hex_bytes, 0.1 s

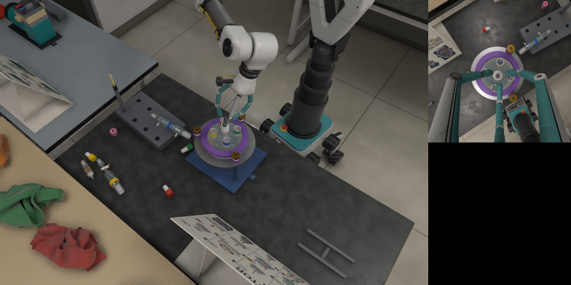R 19 883 701, -31 95 -7, 17 13 98, 34, tips 0 -24 199, 20 11 199, -20 12 199. Base. Camera 1130, -2 82 57, 100 2 0

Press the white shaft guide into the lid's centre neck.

7FD7F38207807468B5CA8800800800800800800800800800800800800
